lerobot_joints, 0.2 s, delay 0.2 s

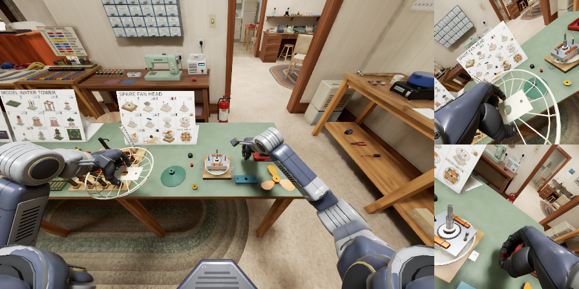R joints 36 50 -65 95 27 -82 40, 555 -140 87, 0 7 -100, 100 0 0, 6, tips 16 35 124, 23 54 125, 6 57 125, -10 40 60, -21 39 55. L joints 83 55 -57 126 61 -99 21, 383 309 194, 0 -6 -100, -100 0 0, 33, tips 15 -14 124, 16 -79 125, 6 -45 63, -10 -42 56, -22 -42 51. Torso joints 564. Base. Head 0 45. Camera 106 -7 609, 71 0 -70, 0 -100 -1
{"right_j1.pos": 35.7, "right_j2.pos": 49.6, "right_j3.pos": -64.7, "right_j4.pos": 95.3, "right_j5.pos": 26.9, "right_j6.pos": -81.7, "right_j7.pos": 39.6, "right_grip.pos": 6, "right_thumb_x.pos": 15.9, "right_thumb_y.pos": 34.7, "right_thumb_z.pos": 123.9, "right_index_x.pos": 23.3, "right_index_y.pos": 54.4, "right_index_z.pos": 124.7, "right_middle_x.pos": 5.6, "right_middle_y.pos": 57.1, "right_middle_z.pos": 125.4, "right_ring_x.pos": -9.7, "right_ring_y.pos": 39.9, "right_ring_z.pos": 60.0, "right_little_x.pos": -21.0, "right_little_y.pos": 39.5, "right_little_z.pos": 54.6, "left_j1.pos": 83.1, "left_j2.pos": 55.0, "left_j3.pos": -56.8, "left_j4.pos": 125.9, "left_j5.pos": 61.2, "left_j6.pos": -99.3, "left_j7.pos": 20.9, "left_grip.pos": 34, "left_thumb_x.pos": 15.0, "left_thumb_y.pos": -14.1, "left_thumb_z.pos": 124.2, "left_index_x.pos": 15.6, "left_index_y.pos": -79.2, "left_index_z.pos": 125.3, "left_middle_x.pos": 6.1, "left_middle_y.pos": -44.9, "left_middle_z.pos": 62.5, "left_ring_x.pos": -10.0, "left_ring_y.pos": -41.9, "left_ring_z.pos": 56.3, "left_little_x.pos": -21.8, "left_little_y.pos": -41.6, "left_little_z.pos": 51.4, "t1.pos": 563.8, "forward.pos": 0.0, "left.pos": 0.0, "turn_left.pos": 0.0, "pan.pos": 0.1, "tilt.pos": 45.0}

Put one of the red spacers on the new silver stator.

{"right_j1.pos": 24.4, "right_j2.pos": 57.1, "right_j3.pos": -61.1, "right_j4.pos": 95.4, "right_j5.pos": 28.7, "right_j6.pos": -90.5, "right_j7.pos": 47.9, "right_grip.pos": 0, "right_thumb_x.pos": 16.4, "right_thumb_y.pos": 43.5, "right_thumb_z.pos": 120.9, "right_index_x.pos": 22.6, "right_index_y.pos": 51.2, "right_index_z.pos": 123.4, "right_middle_x.pos": 5.5, "right_middle_y.pos": 51.7, "right_middle_z.pos": 123.1, "right_ring_x.pos": -9.7, "right_ring_y.pos": 41.0, "right_ring_z.pos": 57.4, "right_little_x.pos": -21.0, "right_little_y.pos": 40.0, "right_little_z.pos": 52.5, "left_j1.pos": 83.3, "left_j2.pos": 54.7, "left_j3.pos": -57.0, "left_j4.pos": 125.9, "left_j5.pos": 61.0, "left_j6.pos": -99.1, "left_j7.pos": 20.7, "left_grip.pos": 19, "left_thumb_x.pos": 16.0, "left_thumb_y.pos": -28.3, "left_thumb_z.pos": 122.5, "left_index_x.pos": 16.4, "left_index_y.pos": -64.2, "left_index_z.pos": 123.3, "left_middle_x.pos": 6.1, "left_middle_y.pos": -44.9, "left_middle_z.pos": 62.4, "left_ring_x.pos": -10.4, "left_ring_y.pos": -41.4, "left_ring_z.pos": 56.8, "left_little_x.pos": -21.3, "left_little_y.pos": -41.2, "left_little_z.pos": 51.7, "t1.pos": 565.2, "forward.pos": -0.1, "left.pos": 0.0, "turn_left.pos": 0.0, "pan.pos": 0.0, "tilt.pos": 45.0}
